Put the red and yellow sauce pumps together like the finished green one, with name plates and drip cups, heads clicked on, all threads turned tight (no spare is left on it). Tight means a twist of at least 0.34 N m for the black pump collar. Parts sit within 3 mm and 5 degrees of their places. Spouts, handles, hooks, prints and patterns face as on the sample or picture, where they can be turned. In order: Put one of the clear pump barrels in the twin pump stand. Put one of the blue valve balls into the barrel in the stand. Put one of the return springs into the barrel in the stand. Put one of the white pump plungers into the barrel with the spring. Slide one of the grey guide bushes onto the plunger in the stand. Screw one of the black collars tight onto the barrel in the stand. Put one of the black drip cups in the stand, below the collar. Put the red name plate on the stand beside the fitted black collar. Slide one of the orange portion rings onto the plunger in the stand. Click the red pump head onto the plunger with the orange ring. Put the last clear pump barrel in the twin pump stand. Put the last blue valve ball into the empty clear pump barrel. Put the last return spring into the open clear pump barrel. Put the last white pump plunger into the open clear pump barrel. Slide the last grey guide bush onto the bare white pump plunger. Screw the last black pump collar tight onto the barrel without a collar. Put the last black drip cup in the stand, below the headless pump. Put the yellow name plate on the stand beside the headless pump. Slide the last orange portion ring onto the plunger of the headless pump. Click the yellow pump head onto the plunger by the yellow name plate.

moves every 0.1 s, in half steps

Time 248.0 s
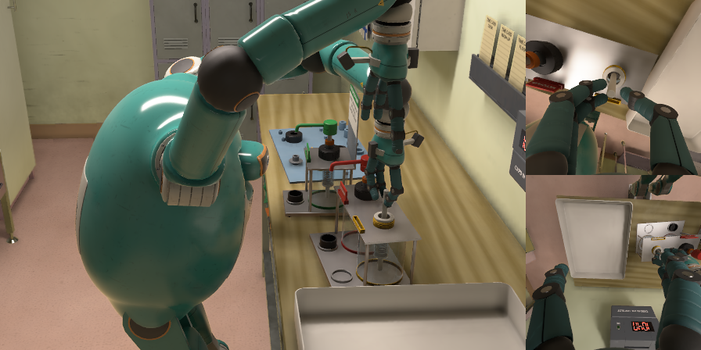C525 R551604514500600500487500599126t500425646i512574647m488574647e489573483 L564664568502600507537506407018t500518645i512483646m488484646e531604631

hold
hold
L500480500
L498460502
L497454506
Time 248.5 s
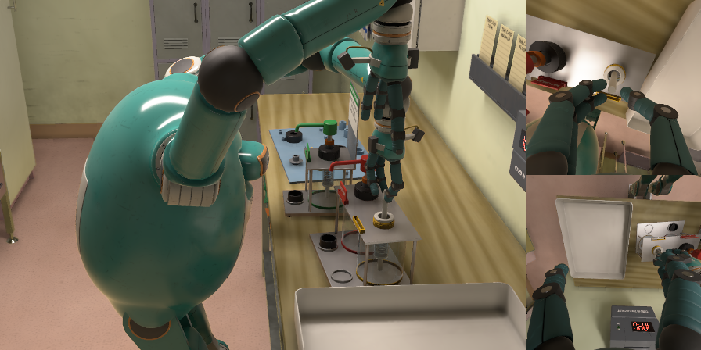C525 R551604514500600500487500599126t500425646i512574647m488574647e489573483 L564660568501600507537506407018t500519645i512483646m488483646e531602631

L493458517t500504500i500495500m500495500
L485462541
L474462568498500500500
L464460593
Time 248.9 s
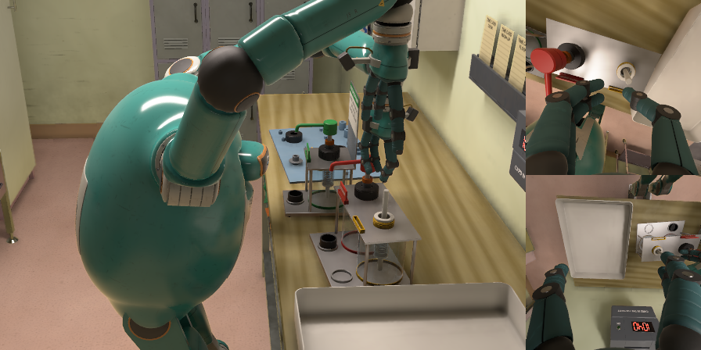C525 R551604514500600500487500599126t500425646i512574647m488574647e489573483 L560651577502600506537505407026t500522645i512479646m488479646e530596642

L459458610t500501500
L458462618e474468623
L458466620498500502500
L460472622
